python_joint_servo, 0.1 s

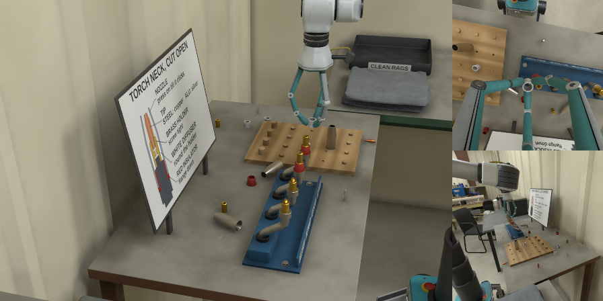R joints 74 18 -89 111 75 -91 27, 465 71 202, 0 1 -100, 41 91 1, 15, tips 0 -14 199, 12 7 199, -12 7 199. Torso joints 502. Base. Camera 394 1449 869, 18 -86 -48, -98 -20 -2
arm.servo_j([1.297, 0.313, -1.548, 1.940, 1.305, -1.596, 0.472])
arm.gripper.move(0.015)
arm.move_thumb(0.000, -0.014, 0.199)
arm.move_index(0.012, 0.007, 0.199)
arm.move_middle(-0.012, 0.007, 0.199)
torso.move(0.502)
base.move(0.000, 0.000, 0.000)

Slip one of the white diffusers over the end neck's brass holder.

arm.servo_j([1.292, 0.245, -1.557, 1.855, 1.290, -1.578, 0.457])
arm.gripper.move(0.001)
arm.move_thumb(0.000, -0.005, 0.196)
arm.move_index(-0.001, 0.000, 0.193)
arm.move_middle(0.002, -0.001, 0.193)
